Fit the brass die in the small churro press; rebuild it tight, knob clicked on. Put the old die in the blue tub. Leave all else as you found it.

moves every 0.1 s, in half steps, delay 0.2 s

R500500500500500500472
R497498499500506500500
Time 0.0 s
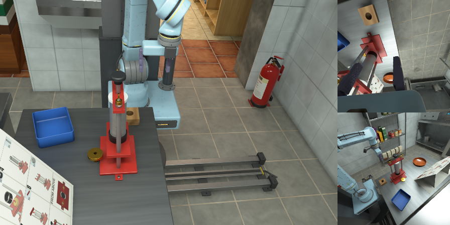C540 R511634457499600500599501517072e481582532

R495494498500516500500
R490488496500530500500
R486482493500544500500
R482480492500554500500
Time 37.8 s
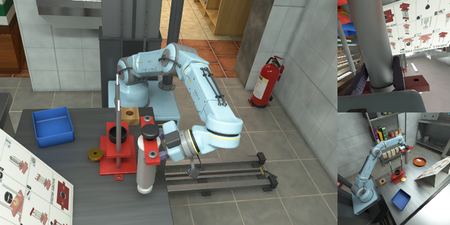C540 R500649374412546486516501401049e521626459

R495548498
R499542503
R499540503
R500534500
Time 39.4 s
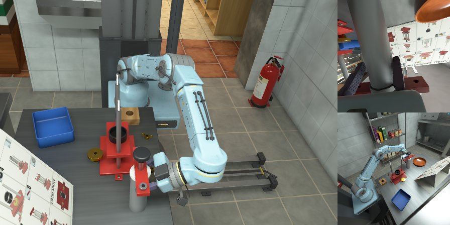C540 R497673371412546486516501401068e519630455

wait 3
R500500494500500500497
R504500490
R519500494
R540500503
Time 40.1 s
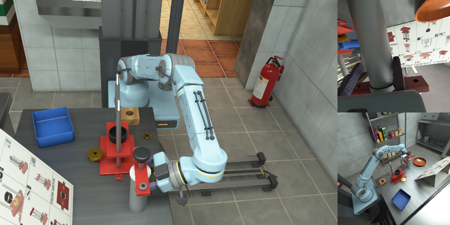C540 R497673371412546486516501401068e519631454

R571500514499500498500
R588500525
R558498548501500491500
R517498569503498481500
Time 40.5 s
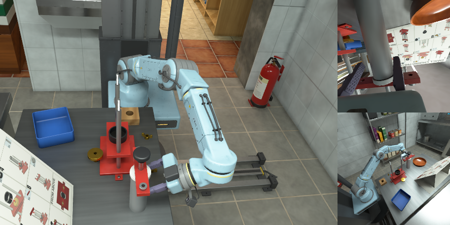C540 R503673371413546486516501401065e524635455

R491494584504498477500
R484498588505498474500e443398562
R474498595506498472500
R460494603505498470500
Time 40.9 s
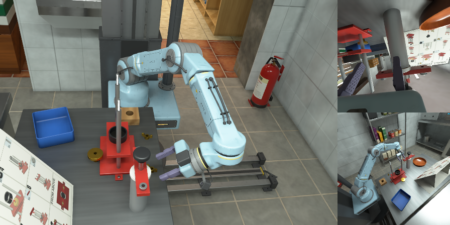C540 R512672385419556486517500402065e524621465

R453498608507498469500
R437500595505500476500
R423504577504500483500
R432508549503500490500
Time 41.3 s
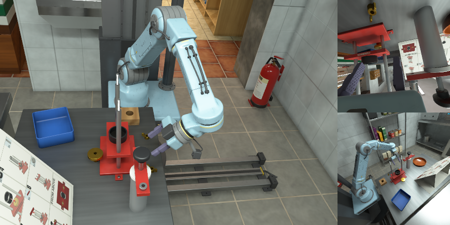C540 R505672407433573486520500402065e508600481

R445504529
R468504511
hold
hold
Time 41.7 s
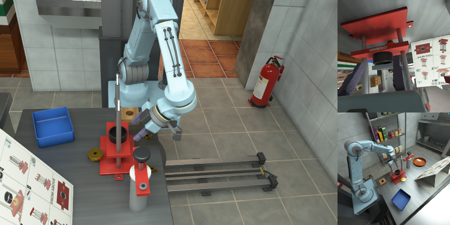C540 R490673419439578487520500402065e497592492

hold
R486502497
R472508494
R458512493502500499500
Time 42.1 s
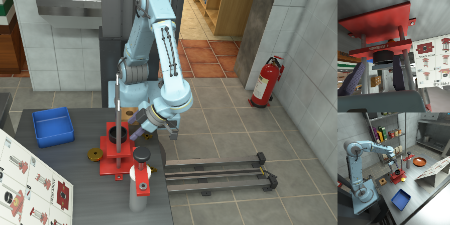C540 R489674419439578488520500402065e497592492

R454516493
R459516495
R474514500
R487508501
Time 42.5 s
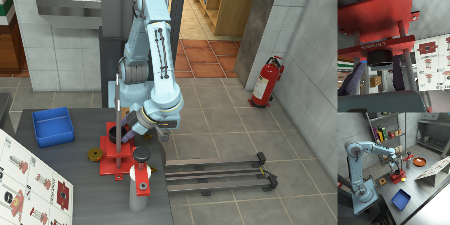C540 R481676418439579488520501402065e494592491

hold
hold
hold
R500500500500500500460
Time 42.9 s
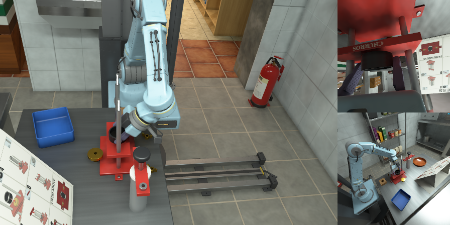C540 R477678418439579488520501402065e493592490

R500500500500500500460
R500500500500500500460
R500500500500500500460
R500500500500500500490
R500500500500500500490
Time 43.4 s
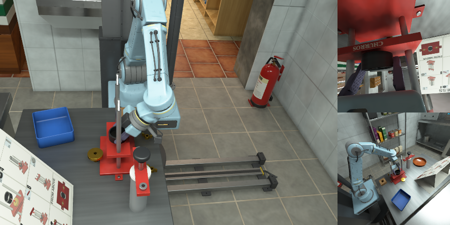C540 R477678418439579488520501402058e493592490

R500500500500500500490
hold
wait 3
R500488500
R500476500
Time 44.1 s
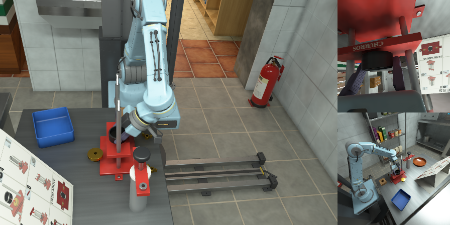C540 R477678418439579488520501402057e493592490

R500472500
R504474500
R519484503
R540494508
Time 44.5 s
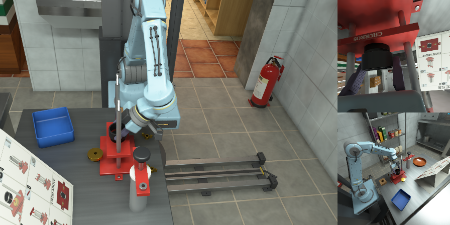C540 R477673418439579488520501402057e493591492

R569500511
R595506515
R601530515
R586560515
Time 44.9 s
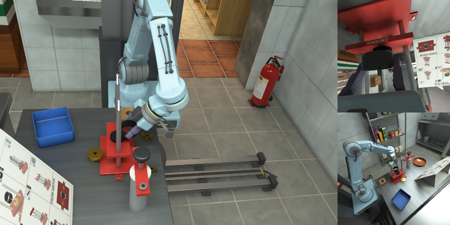C540 R488672420439579488520501402057e495591493

R551586508
R519598503e524532452
R503586501e514528455
R498560501
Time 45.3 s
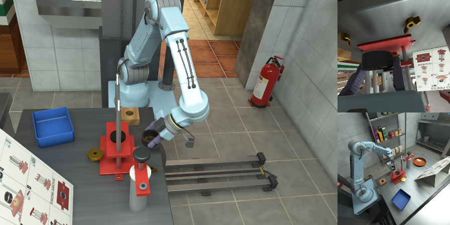C540 R504686422439578488520501402057e504596487

R500540500
R500526500
R500514500
hold
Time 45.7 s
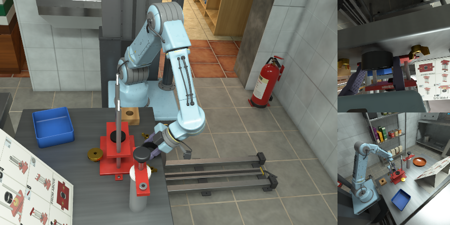C540 R503699422439579488520501402057e507601480

hold
R500502500500500500510
hold
hold
hold
